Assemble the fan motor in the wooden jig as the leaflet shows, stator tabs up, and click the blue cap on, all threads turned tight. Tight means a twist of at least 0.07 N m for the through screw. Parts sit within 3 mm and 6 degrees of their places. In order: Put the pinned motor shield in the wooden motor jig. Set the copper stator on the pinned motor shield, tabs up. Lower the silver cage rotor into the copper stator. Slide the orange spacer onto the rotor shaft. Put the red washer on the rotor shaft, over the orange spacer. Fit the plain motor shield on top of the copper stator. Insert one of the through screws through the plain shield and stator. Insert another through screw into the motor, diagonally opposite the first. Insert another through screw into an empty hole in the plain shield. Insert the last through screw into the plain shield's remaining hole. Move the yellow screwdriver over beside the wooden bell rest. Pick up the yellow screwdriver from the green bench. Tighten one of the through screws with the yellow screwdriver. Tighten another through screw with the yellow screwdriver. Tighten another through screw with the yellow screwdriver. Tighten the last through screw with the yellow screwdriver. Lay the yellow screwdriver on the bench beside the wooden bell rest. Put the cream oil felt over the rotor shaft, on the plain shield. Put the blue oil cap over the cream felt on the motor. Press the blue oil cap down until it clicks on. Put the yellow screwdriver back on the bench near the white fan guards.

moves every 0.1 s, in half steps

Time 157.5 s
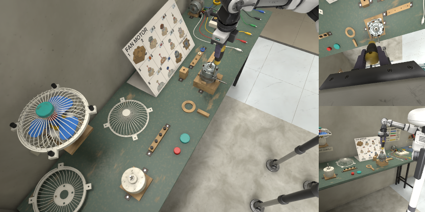C560 R549661404500600499549501587031e635624420

R501500503501370498500
R501500503503372499500e501496498
R501500503503372499500e501496498
R501500503503372499500
R499500502501370498500e501494498
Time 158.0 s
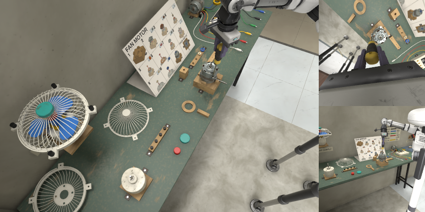C560 R549661405500600499443500582031e636624420

R499500502501370498500
R499500502502370501500e501492498
R499500502502372501500e501494498
R497500501500372500500
R497500501502370501500e498498499
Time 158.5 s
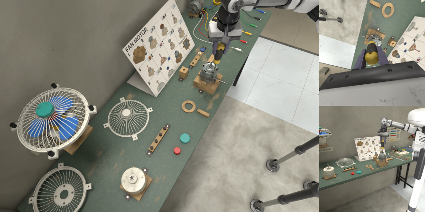C560 R549661405500600499401500486031e635624420

R497500501500370500500
R498500499502372501500e503496499
R498502499502372501500e501494498
R498504499500370500500
R498508499500378500500
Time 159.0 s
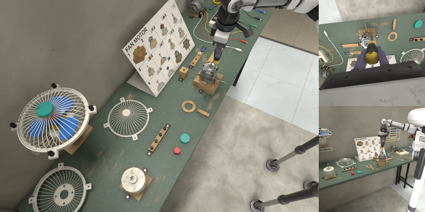C560 R548661405500600500469500405031e635624420

R498510499500420500500
R500510500500466500500
hold
hold
R499498502
R499490502
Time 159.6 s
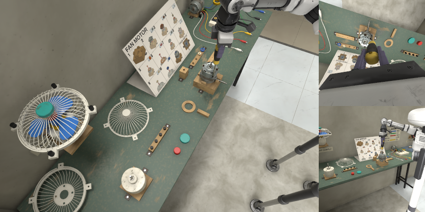C560 R548661405500600500494500400031e634627421

R500488500
hold
hold
hold
R499502502
R499502502
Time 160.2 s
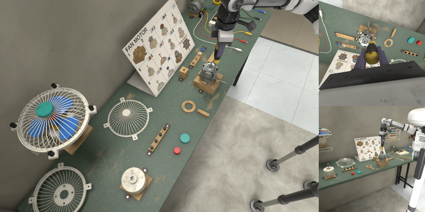C560 R548660405500600500493500400031e634626421

R499506502
R500510500
R500512500
R500512500500508500500
R499510502500550500500
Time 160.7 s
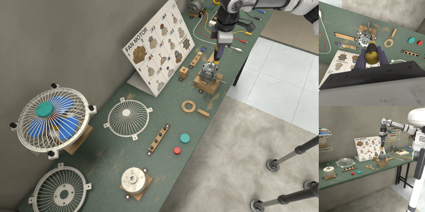C560 R548661405500600500492500400031e634627421

R499510502500596500500
R501510503499622502500
R501510503502628501500e515464490
R499510502502630501500e514460487
R499512502502626501500e511462488
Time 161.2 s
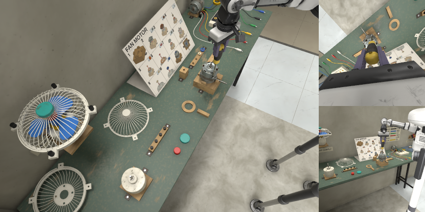C560 R549661405500600500414500449031e636619419

R499512502502598501500e509474492
R501512503502568501500e507484495
R499512502500548500500e506486494
R498512503500544500500e503500499
R499512502502544501500e499516506
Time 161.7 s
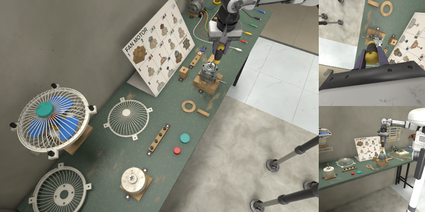C560 R549661405500600500400500508031e637614417

R499512502502550501500e501516507
R499512502502576501500
R499512502502606501500e503498499
R499512502502626501500e503498499
R499512502502630501500e500510504
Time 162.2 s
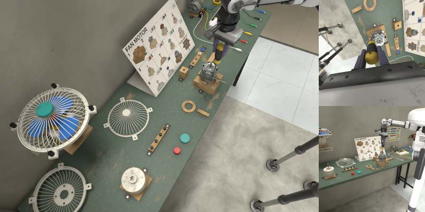C560 R549661405500600500430500572031e637615417

R501512503502632501500e502500501
R499512502502630501500e501508503
R499512502502630501500e501498498
R499512502503630499500e500502500
R499512502503632499500e500498500
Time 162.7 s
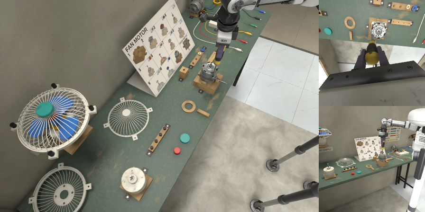C560 R549661404500600499534501594031e638615417

R499512502503632499500e496506502
R499512502501630498500e497502501
R499512502501630498500e499506502
R499512502501630498500e500500500
R499510502501630498500e501496498
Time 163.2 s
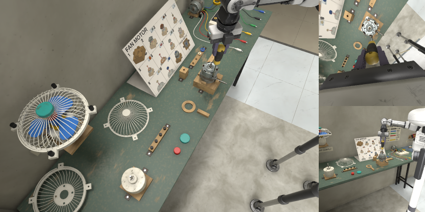C560 R548661404500600499599500511031e637615417

R499506502501630498500e500498500
R499502502501614498500
R500502500501532498500
R502500501501442498500e495524509
R502500501500386500500
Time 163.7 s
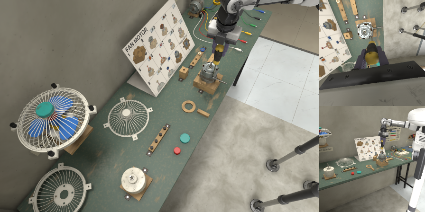C560 R548661404500600500593500463031e637616418

R502502501501372498500e494528510
R502500501501370498500
R502500501503370499500
R501500503501372498500
R501500503501372498500e499508502
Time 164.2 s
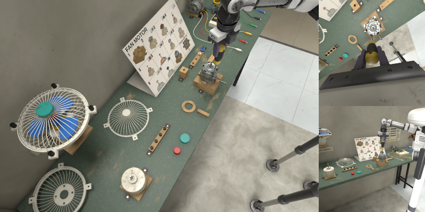C560 R549661404500600499574500567031e635624420

R501500503503372499500
R502500501502370501500e502502501
R501500503503370499500e503494499
R501500503503370499500
R501502503503372499500e504490498
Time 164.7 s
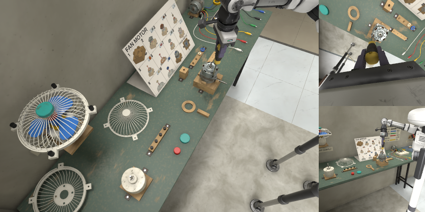C560 R549661405500600499473501596031e635624421

R498502503503372499500
R498502503502372501500e501494498
R498502503502370501500e501496498
R499502502502370501500
R497502501502370501500e498498499
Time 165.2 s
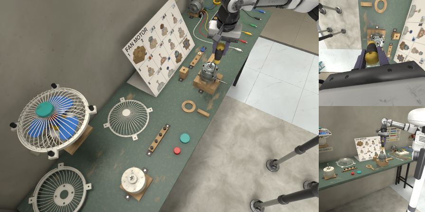C560 R549661405500600499402500518031e635624420

R497502501502372501500e498498499
R497502501502372501500e500500500
R497502501502370501500e500500500
R497502501502370501500
R498506499502370501500
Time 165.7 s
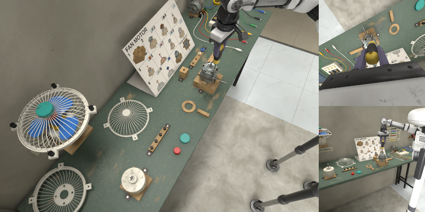C560 R548661405500600499440499420031e635624420

R498510499502378501500
R498510499500420500500
hold
R499510502500494500500
hold
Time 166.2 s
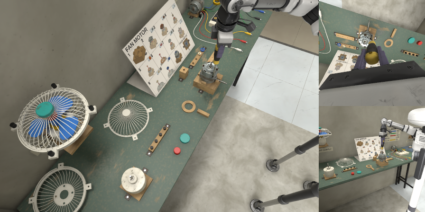C560 R548661405500600500494500400031e633629421

hold
hold
R499500502
R499490502
R500488500
hold
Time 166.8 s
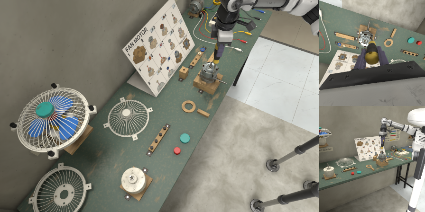C560 R548660405500600500494500400031e633628421

hold
hold
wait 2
R500504500
R497508501
R499512502
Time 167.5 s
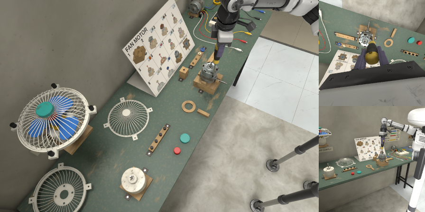C560 R548661405500600500494500400031e633628421

R500512500500508500500
R500508500502550501500
R499508502502596501500e512474495
R499508502500624500500e514466492
R501508503499630502500
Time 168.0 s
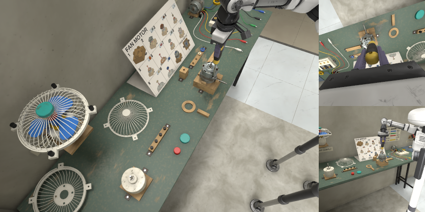C560 R548661405500600500435500424031e635624420

R501508503502630501500
R499508502502630501500
R499508502500630500500
R499508502502630501500
R500508500502630501500e506488497
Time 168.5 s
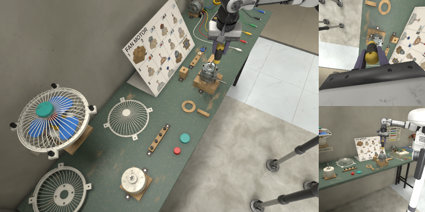C560 R549661405500600499403501524031e637616418

R500508500502630501500e506490497
R502508501502630501500e503504502
R501508503502626501500e505496498
R499508502502598501500e503496499
R499508502502568501500e501506503
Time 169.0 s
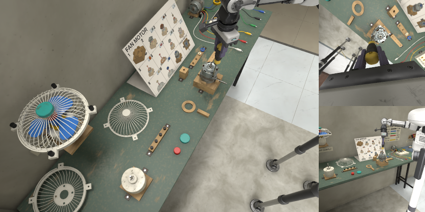C560 R549661405500600499466501594031e638614417

R499508502502548501500e499516506
R499508502502544501500e498510503
R499508502502544501500e501494498
R499508502503550499500e503488495
R499508502503576499500e499504502
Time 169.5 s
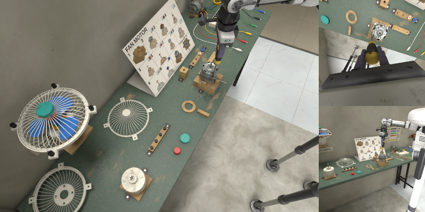C560 R549661405500600499506501600031e638615417

R499508502502606501500
R500508500502626501500e500508504
R500508500502630501500e501498498
R497508501501630498500e497504501
R499508502501630498500e499494497
